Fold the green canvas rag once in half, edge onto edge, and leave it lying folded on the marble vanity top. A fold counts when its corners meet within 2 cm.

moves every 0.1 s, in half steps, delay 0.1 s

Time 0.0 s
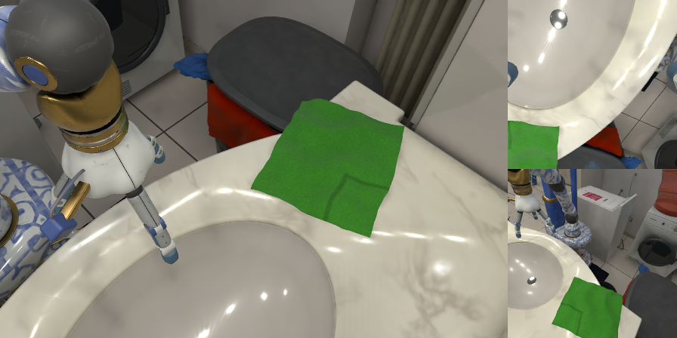C556 R466619315500600500432500573142t500418647i571541647m429541647e397594336

hold
R506504511498500498500t500506500i495497500m505497500
R514512530493498492500t500512500i490494500m510494500
R520518547490498490500t500511500i490494500m510494500
R522522556488498487500t500509499i491495499m509495499
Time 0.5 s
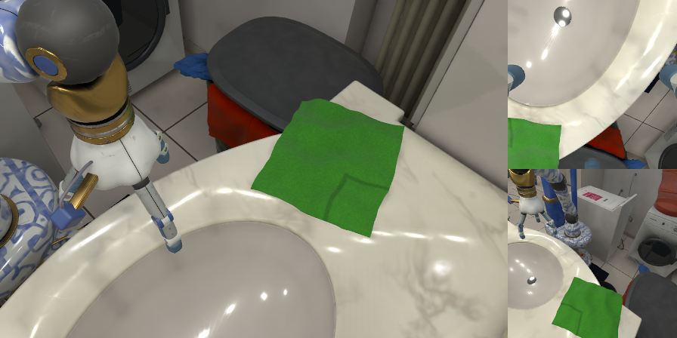C556 R469621321504600496432506573127t500429647i562536647m438535647e394592340

R527524563487498487500t500506500i491495500m509495500
R530526568485498484500t500505500i490495500m510495500
R533530573485498484500t500506500i490494500m510494500
R534530577485498482500t500507500i490494500m510494500
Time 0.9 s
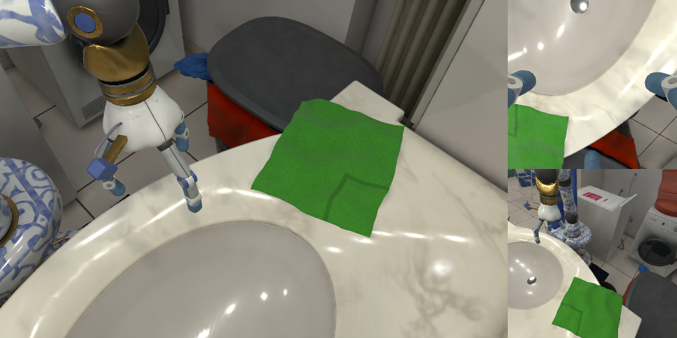C556 R474627333513598487432519571108t500435647i552530647m448530647e389590345

R537532584484496480500t500508500i490494500m510494500
R536534586484496480500t500508500i496498500m504498500
R538536588482498480500t500508500i496498500m504498500
R541538591482498480500t500508500i496498500m504498500
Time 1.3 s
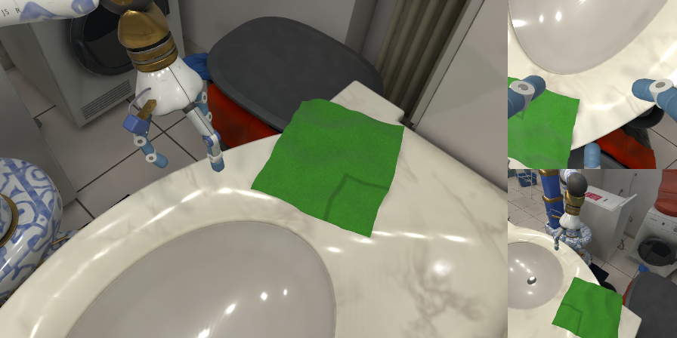C556 R482634351527593476434536566087t500445647i543525647m457525647e387589351

R541538591482496480500t500509500
R541540593482496480500t500503500i492495499m508495499
R539538593482496480500t500513498i480488495m520488495
R541538591482496480500t500503499i497498499m503498499
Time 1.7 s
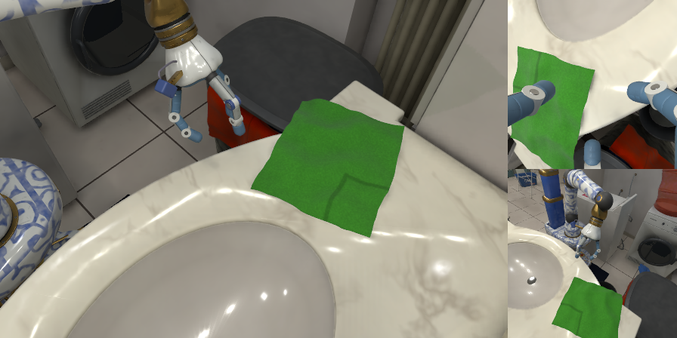C556 R491642370540584464440554558072t500453647i537521646m463521646e392590357

R541538591482496480500t500500501i506503501m494503501
R540538589482496480500t500495501
R536538586482496480500i507504501m493504501
R535536581484498480500e550544554
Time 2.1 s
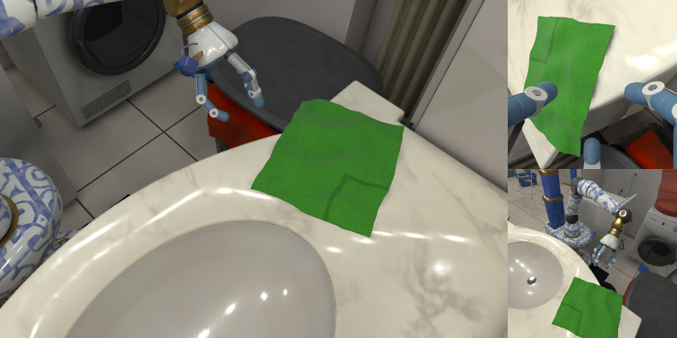C556 R500650390553572454447570548072t500455647i538522647m462521647e402596367

R534534577483498482500
R534532571485496482500
R530530568487496485500
R529528564487498485500
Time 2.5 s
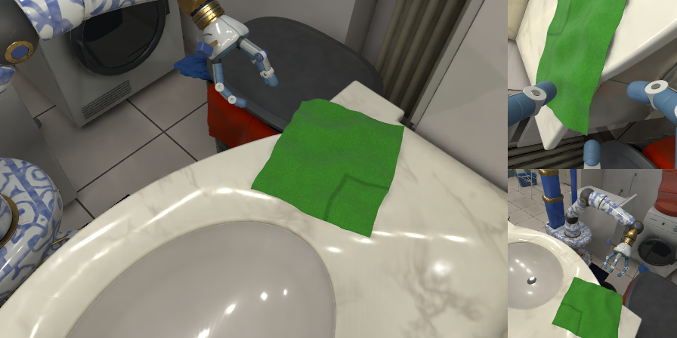C556 R508657406562558447456581539075t500454647i539522646m461522646e412607380

R525524555488498487500
R520520547488498487500
R515516532
R507508516497498495500
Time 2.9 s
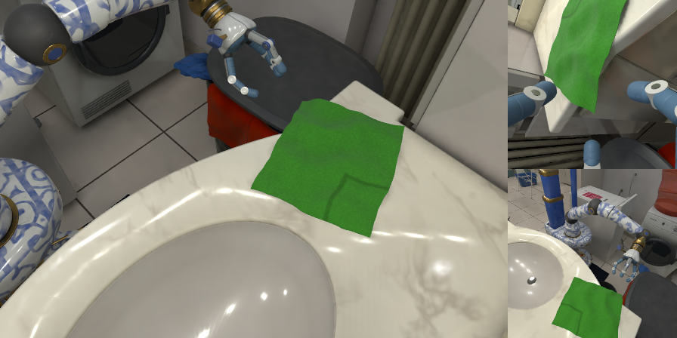C556 R513662417567548443463588531075t500454647i539522646m461522646e417618392

hold
hold
hold
hold
hold
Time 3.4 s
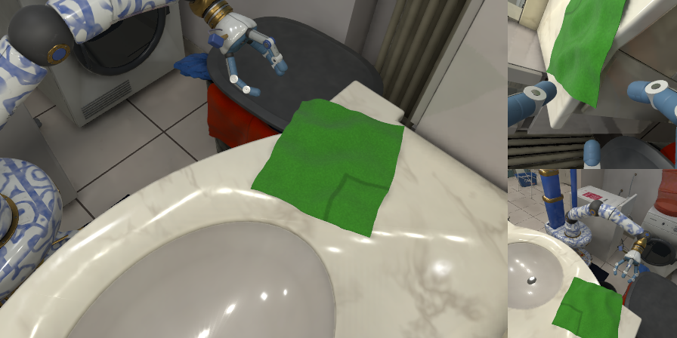C556 R514662418568547443464588530075t500454647i539522646m461522646e418620394

R500498498
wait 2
R502502498t500501500i499500500m501500500
R505512495498494498500t500506500i495497500m505497500
R510524492495486495500t500512500i490494500m510494500
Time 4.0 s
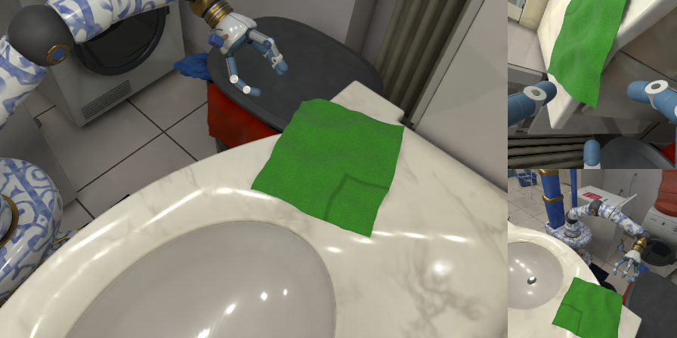C556 R514662418568547443464588530075t500454647i539523646m461522646e418620393

R515532489493482492500t500502500i499499500m501499500
R519536486493480492500t500505499i494496499m506497499
R522536484495480493500t500503500i498499500m502499500
R522532484497482493500t500505500i496498500m504498500
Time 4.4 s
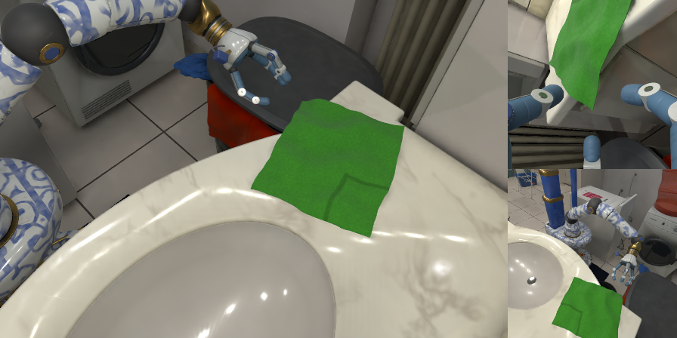C556 R517669416577541450466591522062t500461647i534519646m466519646e417617390

R523528487497484493500t500500501i499500500m501500500
R523522487497486495500t500504499i494497499m505497499
R528518486497488495500t500502500i498499500m502499500
R530512486499492496500t500504499i497498499m503498499e515508487
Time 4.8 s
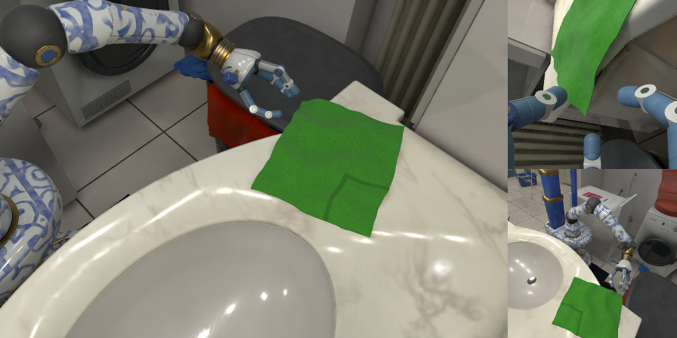C556 R523675413584536459468593516054t500465647i530517646m470518646e418616388

R532506485t500506499i494497499m506496499
R534500483t500504500i497498500m503498500
R532496485t500504501i493496501m507496501
R525496487t500503501i498499501m502499501
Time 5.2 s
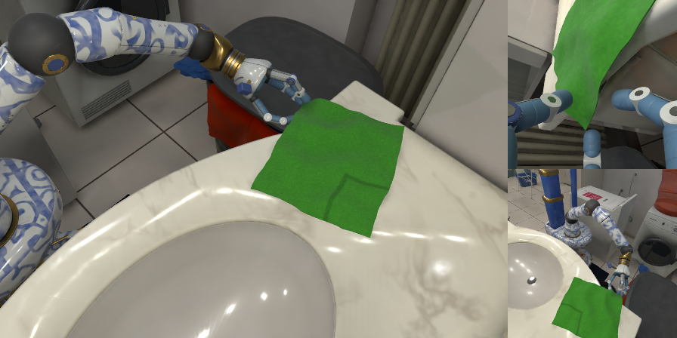C556 R530676410586534462469594514042t500471646i525514645m475514645e421618386

R514498493t500504501i497498501m503498501
R505500497t500502499i498499499m502499499
Rt500505498i493496498m507496498
Rt500505500i496498500m504498500
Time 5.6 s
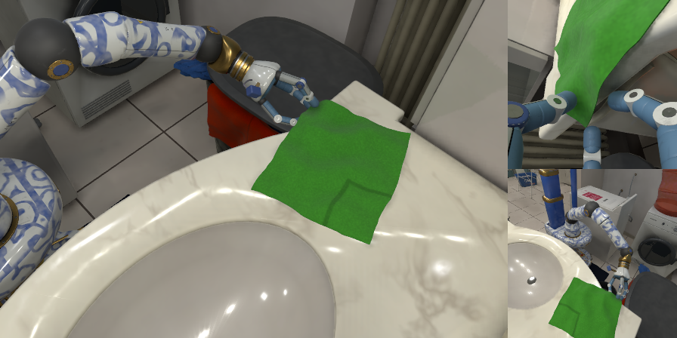C556 R533676408586534462469594514034t500475647i522512647m478513647e423620385

Rt500503501
Rt500503501i498499501m502499501
Rt500505500i497498500m504498500
Rt500505500i496498500
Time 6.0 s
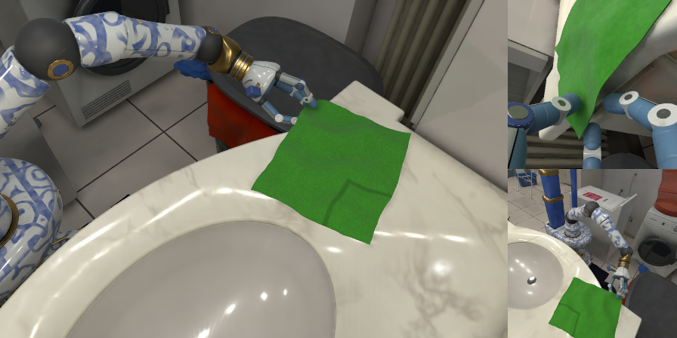C556 R533676408586534462469594514025t500479647i518510646m482510646e423620385

Rt500505500i496498500m504498500
Rt500505500i496498500m504498500
Rt500505500i496497500m504498500
Rt500505500i496497500m504497500
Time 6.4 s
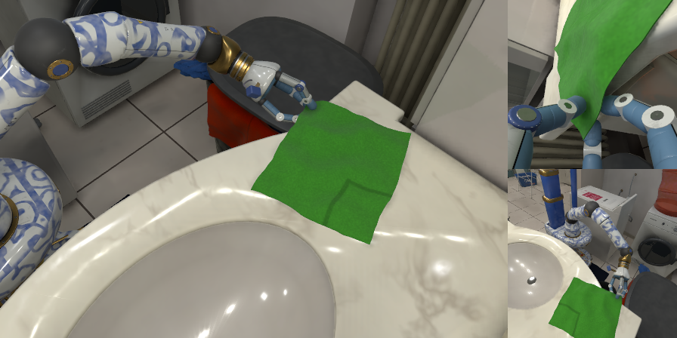C556 R533676408586534462469594514015t500485647i513508646m486508646e423620385

Rt500506500i496497500m504497500
Rt500506500i496497500m504497500
Rt500506499i495497500m505497500
Rt500507499i495497500m505497500
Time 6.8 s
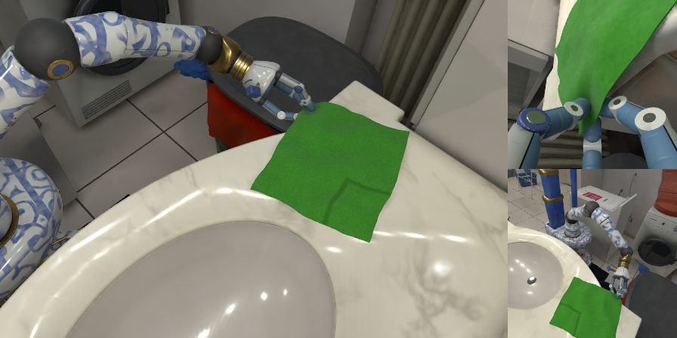C556 R533676408586534462469594514005t500491648i509505647m490506647e423620385

Ri494497499m506496499
Rt500503498i493496498m507496498
Rt500506497i495496497m505496497
Rt500510495i491494494m510494494
Rt500513494i487492492m514492492
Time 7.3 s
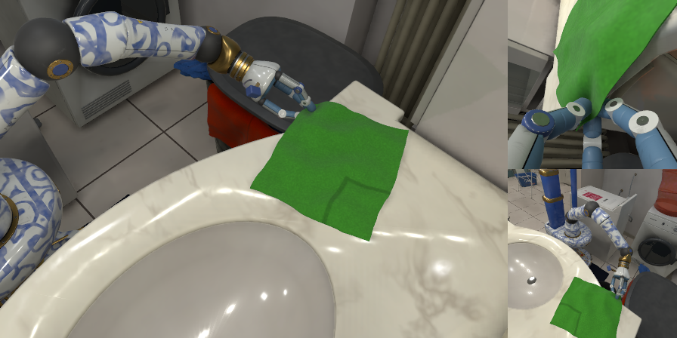C556 R533676408586534462469594514002t500492648i507506648m492505648e423620385

Rt500514493i485490490m515491490
Rt500514493
hold
Ri485490491
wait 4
R500500502
hold
hold
hold
R503486497513508495500
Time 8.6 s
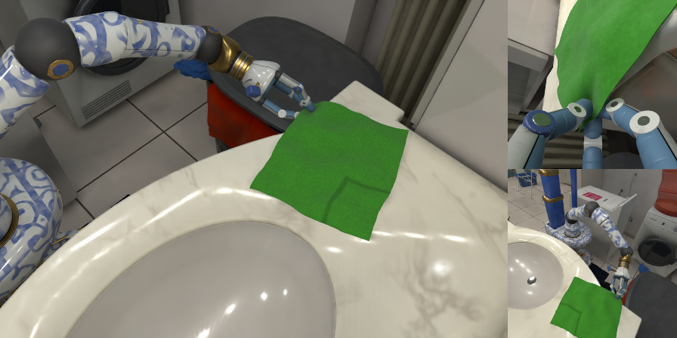C556 R533676408586534462469594514001t500493648i507506648m492505648e423620385

R503472495527518490500
R504462493540526484500
R504456491548530478500
R505454489553534475500
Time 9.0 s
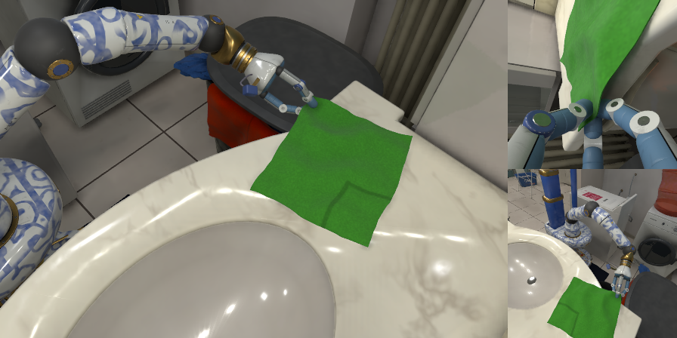C556 R534670407583536457481590539001t500493648i507506648m492505648e423620385

R505456489555534475500
R503458486555536473500
R502458482555536471500
R502462480557538472500
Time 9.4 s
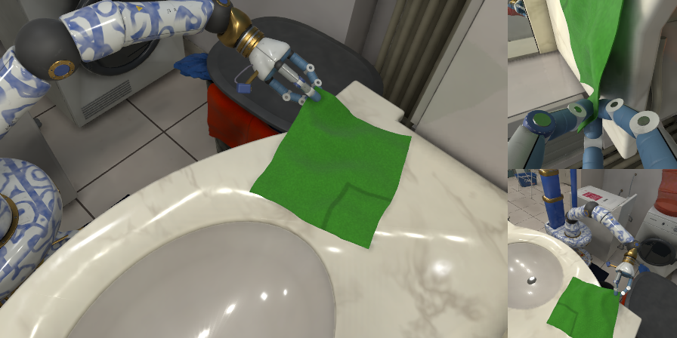C556 R535661404578539451512567573001t500493648i507506648m493505648e423620385

R501464478558540470500e510506492
R498472479556540469500
R497476477554540469500
R492484480552542468500
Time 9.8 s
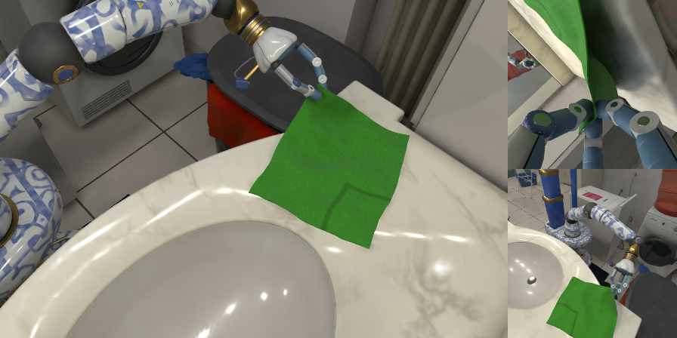C556 R535654399572544447547525585001t500493648i507506648m493505648e424621384

R492492482548540470500
R492494482544540469500
R491494477544540467500
R490496479542538466500
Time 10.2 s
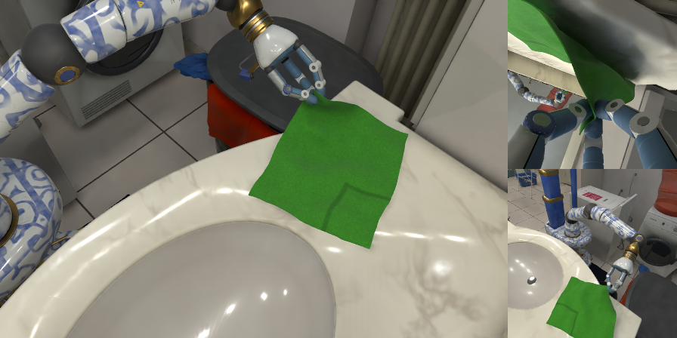C556 R533652395566548442572484568001t500493648i506506648m493506648e425622385

R491498477542536466500
R488504479545536465500
R486508479545536463500
R486516481545536463500
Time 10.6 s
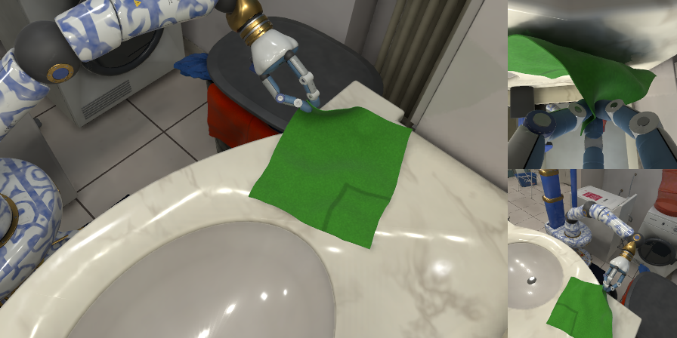C556 R530652390562551440577446535001t500493648i506506648m493506648e424619383

R484520480545534463500e489476477
R483522476540530468500
R481518473534526475500m514490491
R480516471528518484500
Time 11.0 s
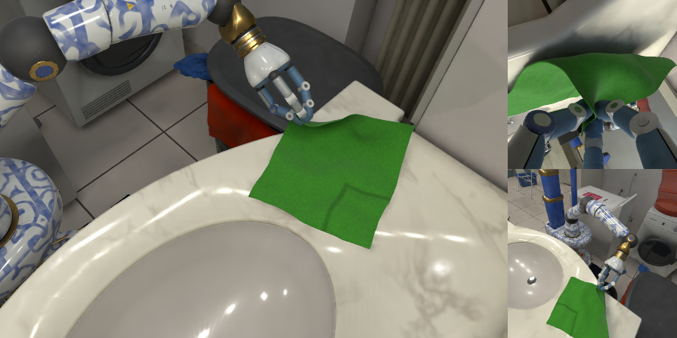C556 R527657385561553442564423497001t500493648i506506648m493506648e421614379

R477512466521508490500
R474510459518502494500
R473508455515496495500
R473506453513492499500
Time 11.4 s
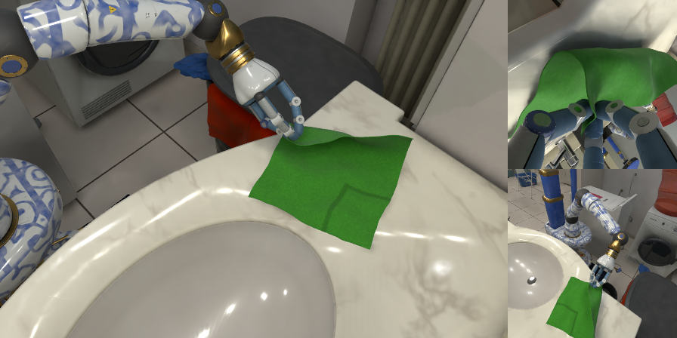C556 R522660378563557447557420481001t500493648i506506648m493506648e415606372

R472506451510490502500
R472506449505486505500
R471504445503484505500
R470504440503482507500
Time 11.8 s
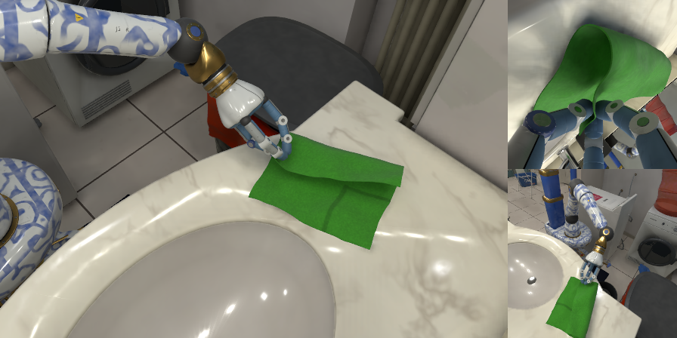C556 R516661367566561456559422482001t500493648i506506648m493506648e405598364

R470502440503482507500
R476502450503486505500
R483502464503490503500
R492502482502494502500
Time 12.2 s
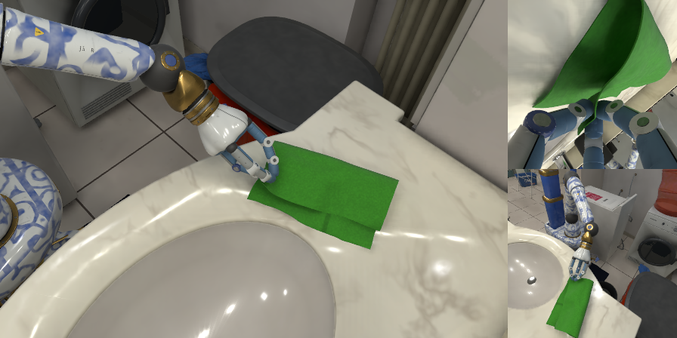C556 R510662356569563465564424487001t500493648i506506648m493506648e395592357

hold
R500500500
hold
hold
hold
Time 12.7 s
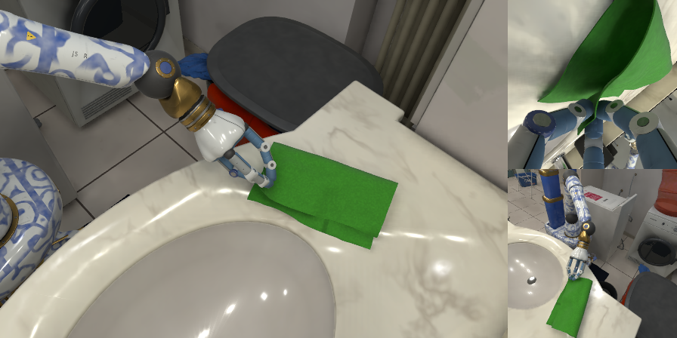C556 R509662354569564467564424488001t500493648i506506648m493506648e393591356

R495502493
R493504484500498500500
R491504476
R488506471
R486506470500498500500
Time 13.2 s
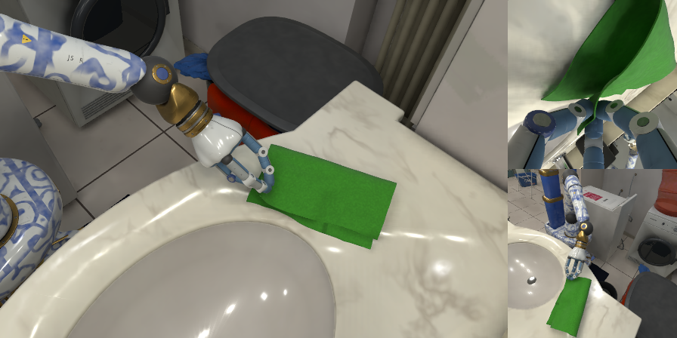C556 R508663351569564467564424489001t500493648i506506648m493506648e392590355

R486508470
R489506475
R493504484500498500500i487490491
R496500491t500504496i495494494m506495494
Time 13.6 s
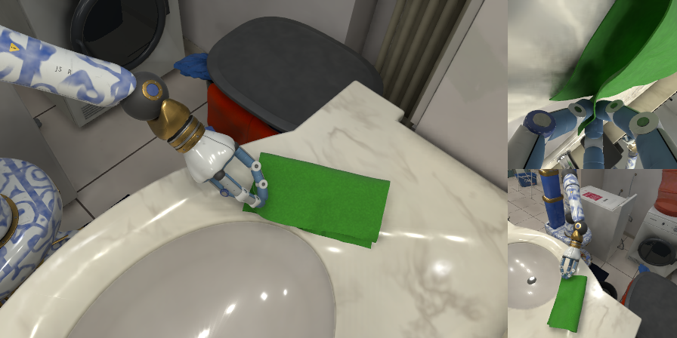C556 R506664345570564468564424489001t500493648i506506648m493506648e389589354

Rt500489499i509502498m492503498
R500498500t500478499i519508499m482509499
R500496500t500477500i521510500m480510500
R500496500t500485500i515508501m486508501
